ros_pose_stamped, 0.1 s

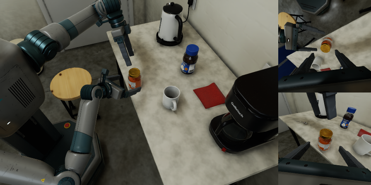R 398 387 70, 15 82 -55, 98 -18 0, 128. L 383 451 183, 35 -12 -93, -36 90 -26, 91. Camera 750 -141 814, -29 53 -79, 89 45 -3
right_pose: {position: {x: 0.3982, y: 0.3872, z: 0.0700}, orientation: {x: -0.677, y: -0.563, z: -0.364, w: 0.302}}
right_gripper: {position: 0.1280}
left_pose: {position: {x: 0.3830, y: 0.4508, z: 0.1832}, orientation: {x: -0.206, y: 0.960, z: -0.099, w: 0.160}}
left_gripper: {position: 0.0910}

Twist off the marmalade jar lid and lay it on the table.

right_pose: {position: {x: 0.4045, y: 0.4272, z: 0.0481}, orientation: {x: -0.658, y: -0.547, z: -0.397, w: 0.331}}
left_pose: {position: {x: 0.3991, y: 0.4452, z: 0.1669}, orientation: {x: -0.131, y: 0.984, z: -0.056, w: 0.111}}
left_gripper: {position: 0.0890}
